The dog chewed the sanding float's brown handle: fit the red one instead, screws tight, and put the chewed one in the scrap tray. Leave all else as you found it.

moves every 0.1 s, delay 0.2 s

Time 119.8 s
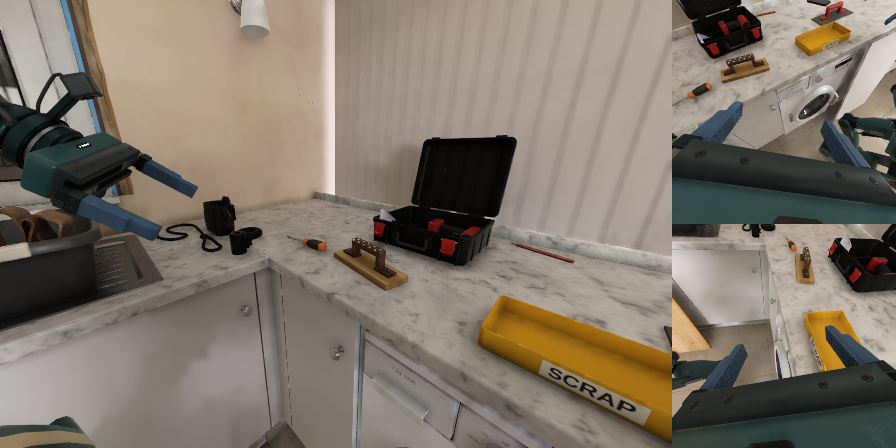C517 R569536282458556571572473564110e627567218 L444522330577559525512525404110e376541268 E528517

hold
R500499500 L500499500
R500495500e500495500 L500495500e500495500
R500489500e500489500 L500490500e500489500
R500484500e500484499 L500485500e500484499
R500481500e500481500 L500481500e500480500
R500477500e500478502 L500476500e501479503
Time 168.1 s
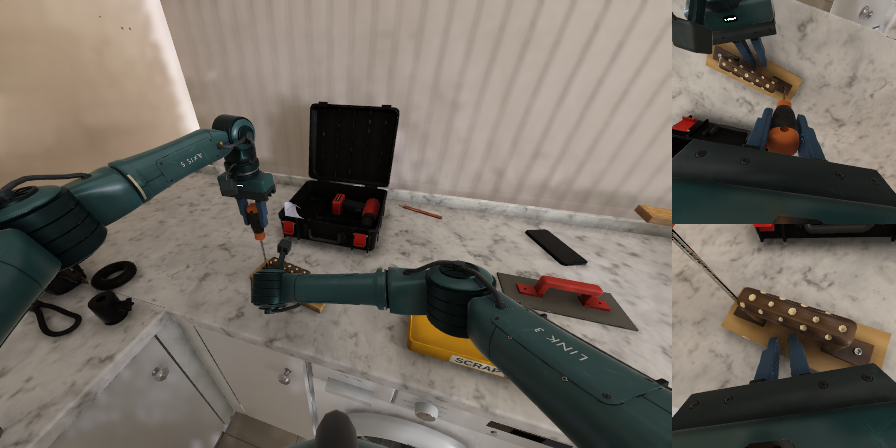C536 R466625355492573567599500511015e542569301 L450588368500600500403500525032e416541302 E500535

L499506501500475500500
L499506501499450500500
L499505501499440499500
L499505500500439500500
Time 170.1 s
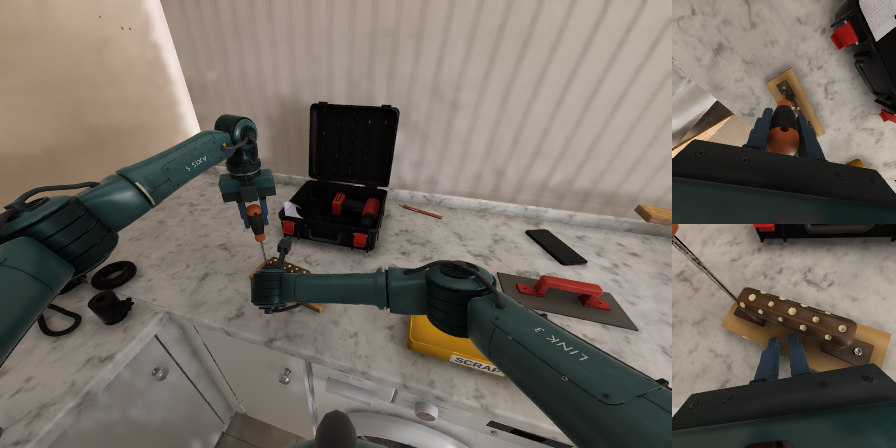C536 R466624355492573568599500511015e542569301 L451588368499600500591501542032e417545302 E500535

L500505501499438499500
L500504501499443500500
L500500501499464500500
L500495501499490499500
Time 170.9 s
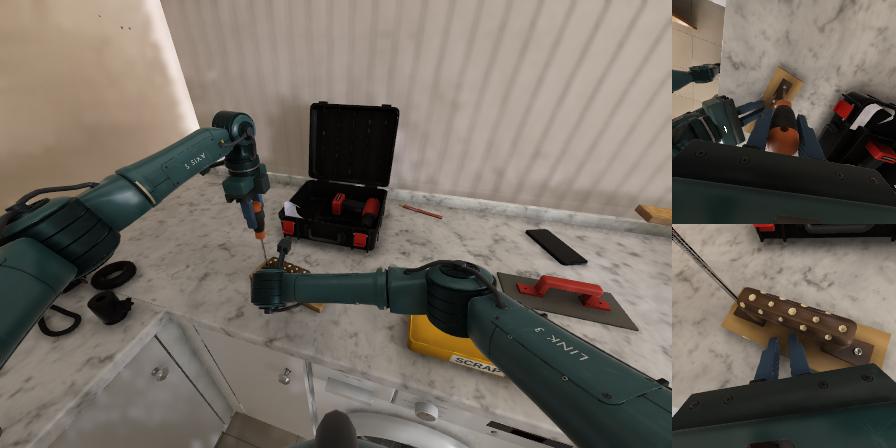C536 R466624355493573567599500511015e542569301 L451586368500600499527501596032e418545302 E500535

L500500500501560500500
L499500501501560500500
L498501501500560500500
L499501501500560500500
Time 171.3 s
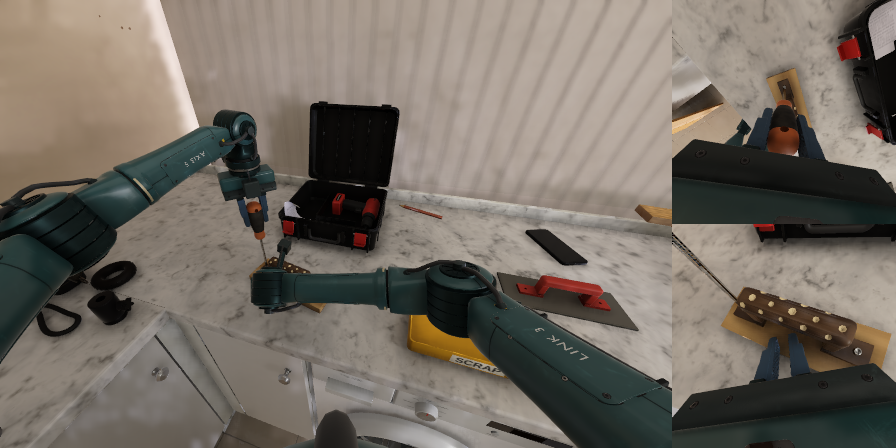C536 R466624355493573567599500511015e542569301 L451585367499600499592501539032e417544302 E500535

L499501501501561500500
L499500501501561499500
L499500500500561500500
L499500501500560500500
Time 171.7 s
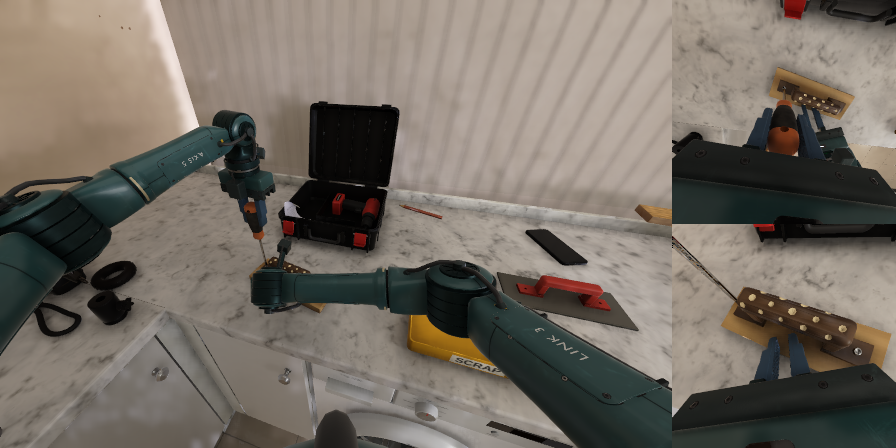C536 R466624355493573567599500511015e542569301 L450586367499600501588501453032e416543302 E500535

L499501502500560500500
L499501502500561500500
L499501501500561500500
L499500501500560500500
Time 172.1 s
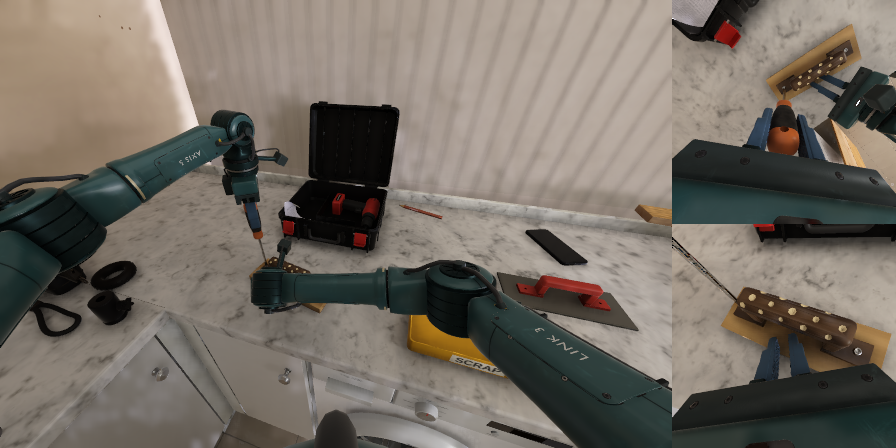C536 R466624355493573567599500511015e542569301 L450586367499600501518501402032e415542302 E500535

L500500502500560500500
L500500502500560500500
L500501502501560500500
L500501502501560500500
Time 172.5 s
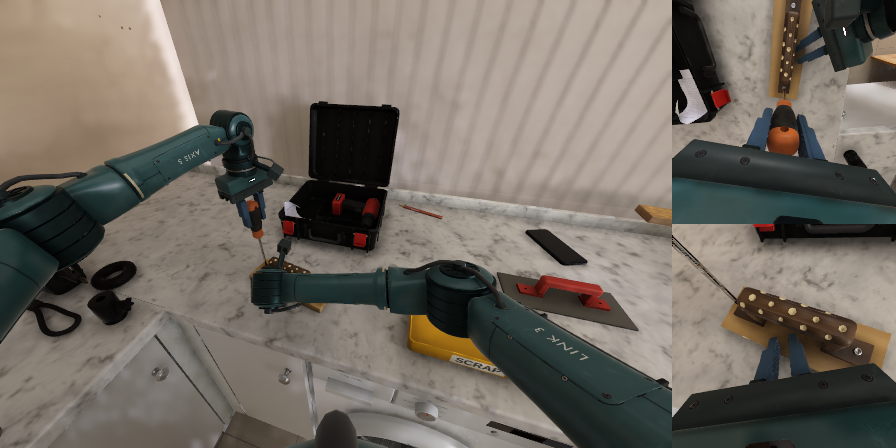C536 R466624355493573567599500511015e542569301 L450586368500600501434501425032e415541302 E500535

L500501501500560500500
L501501501500556500500
L501506501500536500500
L500511501500514500500
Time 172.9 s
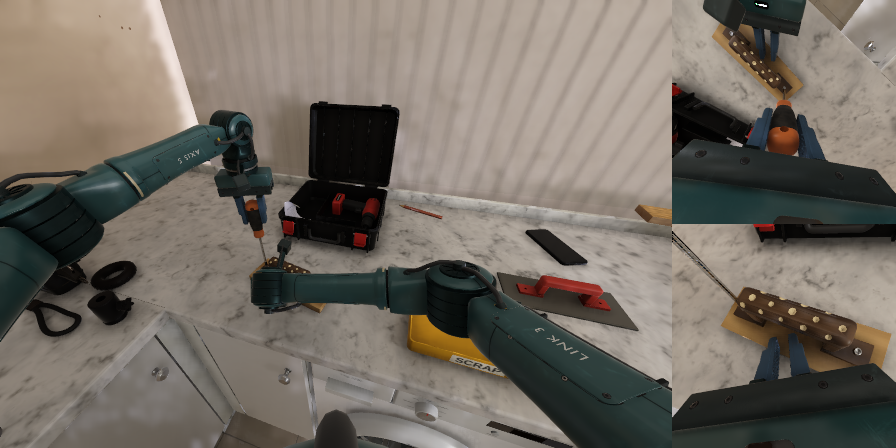C536 R466624355493573567599500511015e542569301 L450586368501600500400501503032e415540302 E500535

L500509501
hold
L500506501
hold
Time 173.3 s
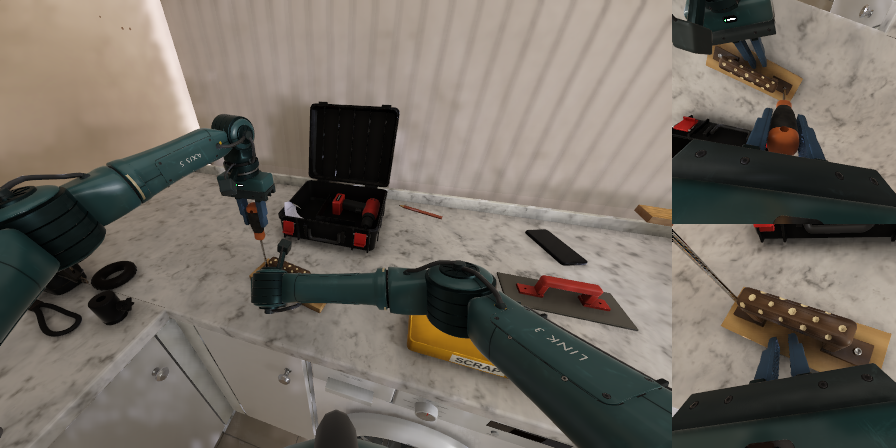C536 R466624355492573568599500511015e542569301 L450587368501600501403500525032e415541302 E500535

L500506501499495500500
L499505501499475500500
L499505500500453499500
L499504500500441499500
L499504500499438500500
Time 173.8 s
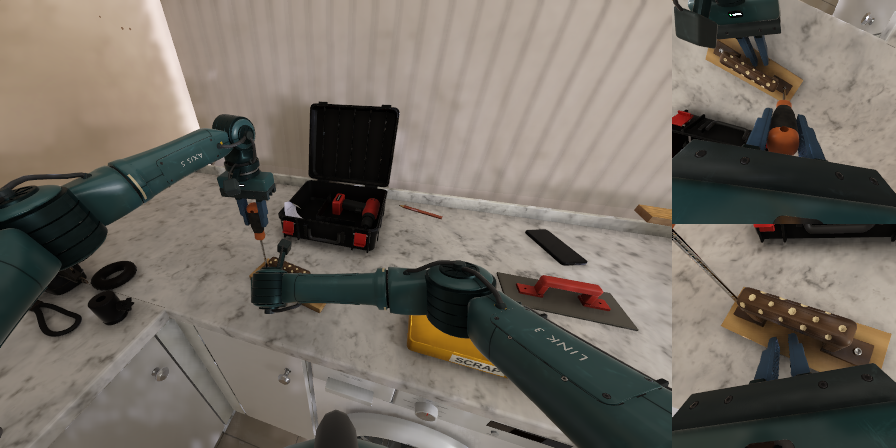C536 R466624355492573568599500511015e542569301 L450588368500600501401500510032e416541302 E500535

L499504501499439500500
Re500502499 L499504500499439500500e500507500
L500504500500439500500
L500504500499439500500
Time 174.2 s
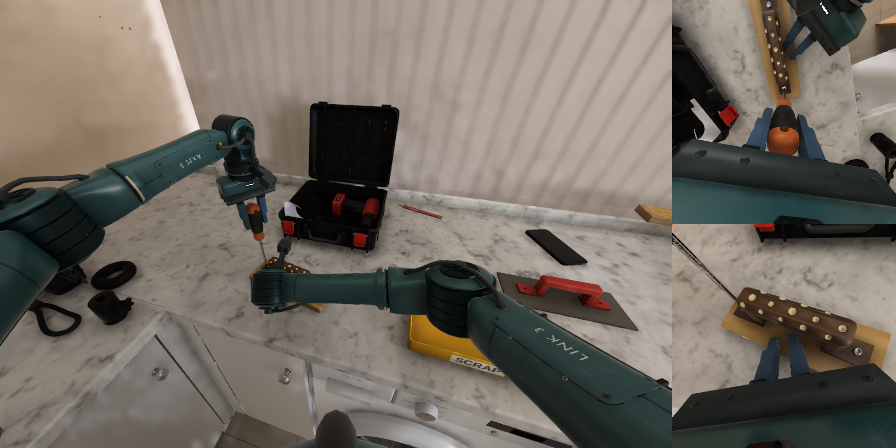C536 R466624355492573568599500511015e542569301 L450587368500600501437501423032e415542302 E500535

L500504500499438499500
L500504500499438499500
L501505500499439500500
L501505501499439500500
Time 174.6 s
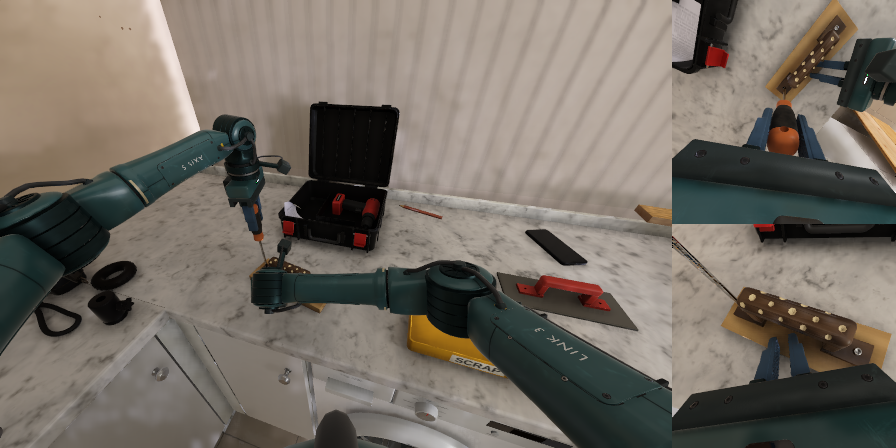C536 R466624355492573568599500511015e542569301 L450588368499600501510501400032e415543302 E500535

L500505501499439500500
L500505501499438499500
L500505501499438500500
L500505501499438500500
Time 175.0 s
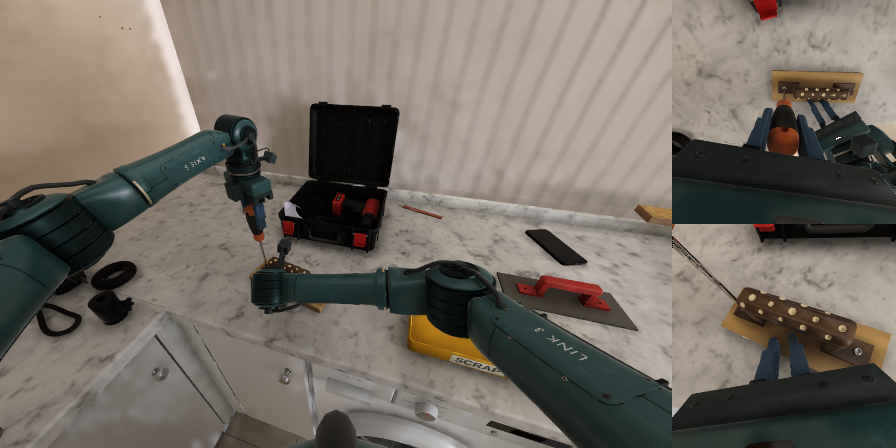C536 R466624355492573568599500511015e542569301 L450587368498600500589501455032e417544302 E500535

L500505501499438500500
L500505501500439500500
L500505501499439500500
L500505501499438499500
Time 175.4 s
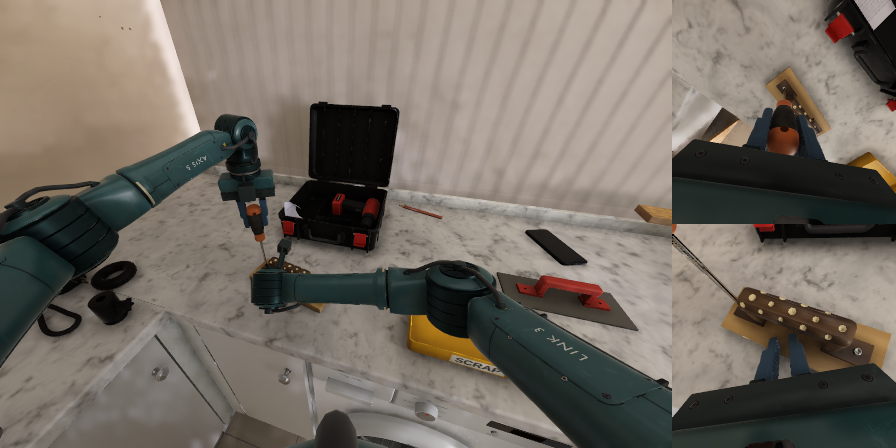C536 R466624355492573568599500511015e542569301 L451587368499600499595501532032e417545303 E500535

L500505501499438499500e501509500
L500504501499444500500
L500499501499464500500
L500495501499490499500
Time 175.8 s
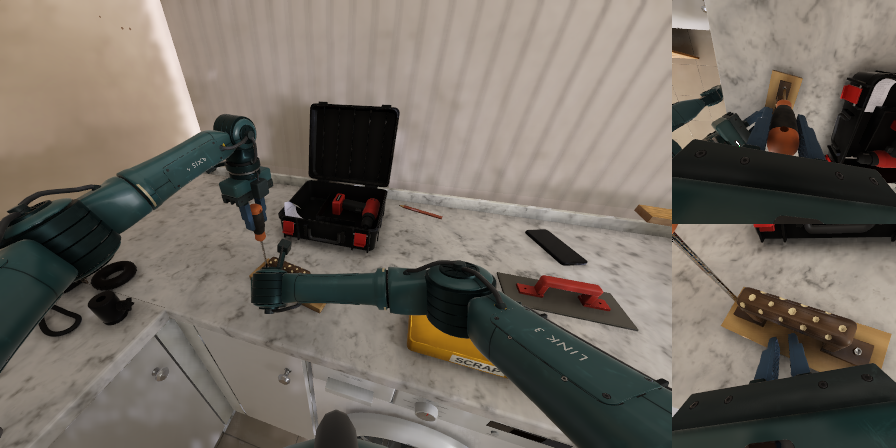C536 R466624355492573568599500511015e542569301 L451587368500600500524500597032e418547303 E500535

L500494500500522499500
L500496500500547500500
L500499500500558500500
L500500500500559500500
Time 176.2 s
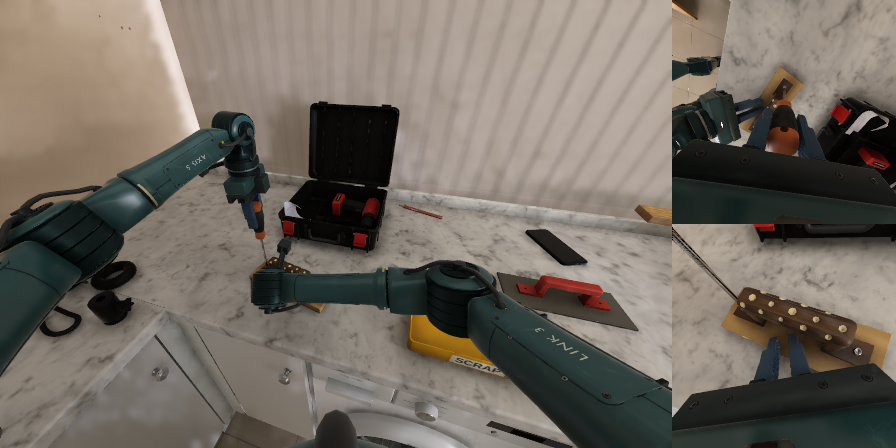C536 R466624355493573567599500511015e542569301 L451586368501600499518501598032e418546302 E500535

L499500500501560500500
L499500501501560500500
L499501501500560500500
L499501500500560500500
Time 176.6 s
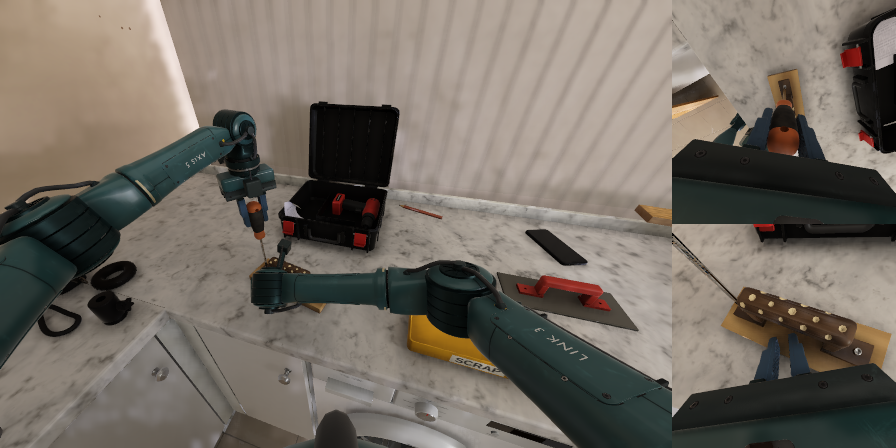C536 R466624355492573567599500511015e542569301 L451585367499600499587501549032e417544302 E500535

L498501500500560500500
L498500501500560499500
L499500502500560499500
L499501502501560500500
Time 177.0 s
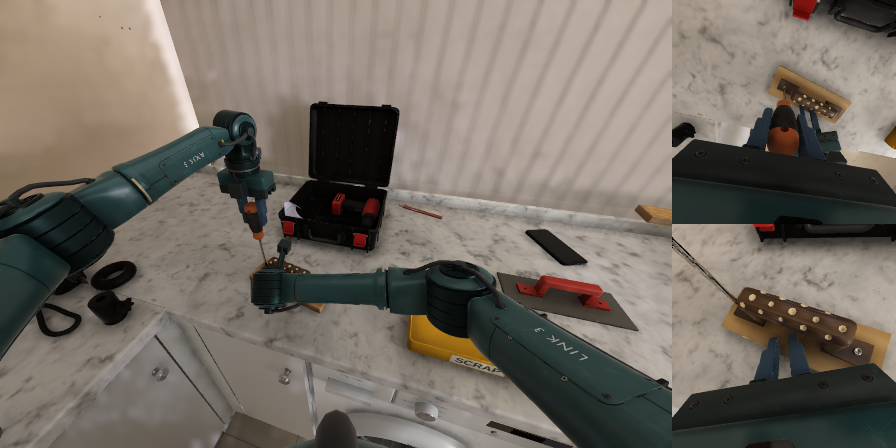C536 R466624355493573567599500511015e542569301 L450586367498600500593501462032e416543302 E500535

L499501501501561500500
L500500501500560500500
L500500502500561500500
L500501502500561500500
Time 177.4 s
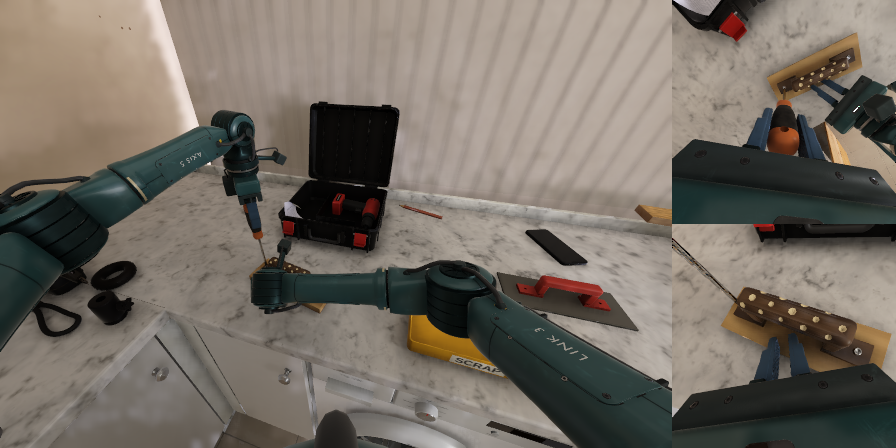C536 R466624355493573567599500511015e542569301 L450586367499600501529501404032e415542302 E500535

L499501502500561500500
L499500502500560500500
L500500501500560500500
L501501501500561500500
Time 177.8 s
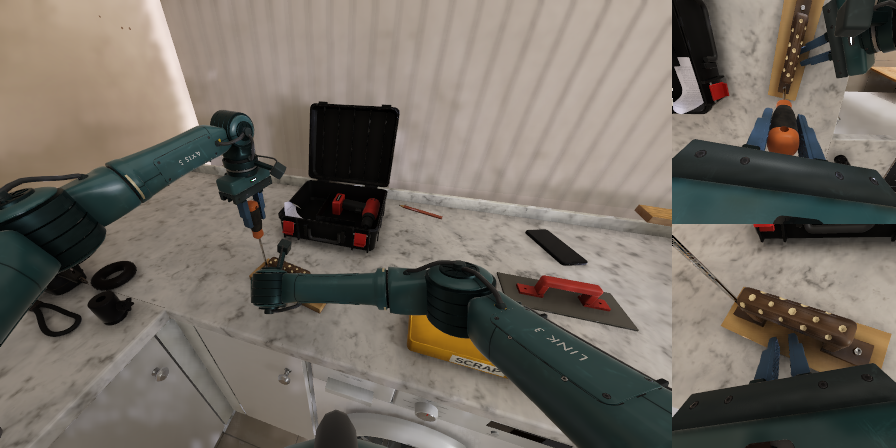C536 R466624355493573567599500511015e542569301 L450586368500600501443501418032e415541302 E500535

L500501502501560500500
L500501502501557500500
L500506501500535500500
L500511501500513500500
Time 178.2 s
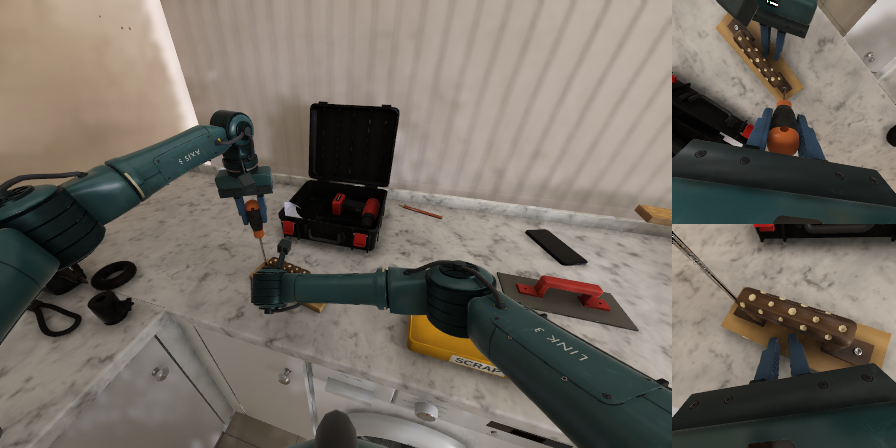C536 R466624355493573567599500511015e542569301 L450586368501600501400501493032e415541302 E500535

L500509501
hold
hold
L499505501499476500500
